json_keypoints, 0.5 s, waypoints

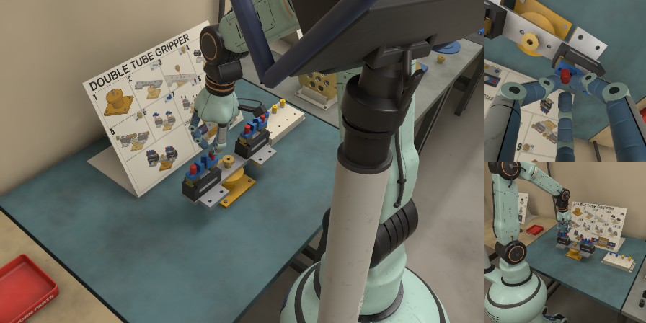R 361 -57 183, 3 5 -100, 3 100 6, 13, tips 0 -14 147, 13 7 147, -13 8 147. Base. Camera -126 570 889, 39 -61 -69, -79 -60 8
{"arm": {"points": [357.1, -63.9, 302.5, 360.2, -74.0, 181.8, 361.3, -40.8, 183.6], "thumb": [0.0, -13.9, 146.6], "index": [12.9, 7.4, 147.1], "middle": [-13.1, 7.6, 146.7]}, "base": [0.0, 0.0, 0.000]}

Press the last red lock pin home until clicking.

{"arm": {"points": [357.4, -64.0, 299.6, 360.6, -67.4, 179.3, 361.2, -47.4, 180.4], "thumb": [0.0, -4.6, 146.7], "index": [4.4, 2.8, 146.2], "middle": [-4.6, 2.5, 146.9]}}
